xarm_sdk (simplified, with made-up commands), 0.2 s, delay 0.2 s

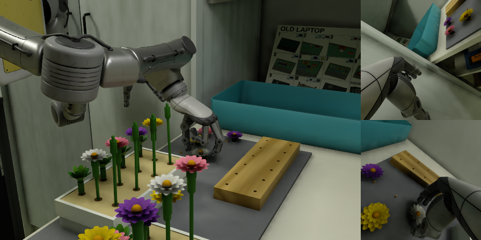R 628 -68 38, 1 0 -100, 95 -31 1, 54, tips 13 16 134, 25 86 136, 7 86 135, -11 43 71. L 396 207 71, 11 37 -92, -95 -24 -21, 104, tips 9 10 133, 25 -112 135, 6 -113 135, -11 -113 131. Base. Camera 769 -1013 459, -19 92 -34, 98 20 -1
right.set_servo_cartesian([627.6, -68.3, 38.3, 179.6, 0.0, 71.9])
right.set_gripper_position(441)
right.move_thumb(12.9, 16.1, 134.0)
right.move_index(25.4, 85.7, 135.6)
right.move_middle(6.8, 86.5, 135.4)
right.move_ring(-10.6, 43.5, 71.3)
left.set_servo_cartesian([396.0, 207.4, 70.7, -167.3, 18.9, -71.7])
left.set_gripper_position(850)
left.move_thumb(8.8, 9.9, 133.1)
left.move_index(24.9, -112.4, 134.9)
left.move_middle(6.5, -112.6, 135.3)
left.move_ring(-11.3, -113.3, 131.3)
base.move(0.0, 0.0, 0.0)

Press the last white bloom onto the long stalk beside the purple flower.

right.set_servo_cartesian([627.7, -68.4, 38.4, 179.6, 0.0, 71.9])
right.set_gripper_position(317)
right.move_thumb(14.4, 23.2, 134.0)
right.move_index(25.4, 75.9, 135.6)
right.move_middle(6.8, 77.6, 135.4)
right.move_ring(-10.6, 43.5, 71.9)
left.set_servo_cartesian([396.1, 207.3, 70.6, -167.3, 19.0, -71.7])
base.move(-0.1, 0.0, 0.0)
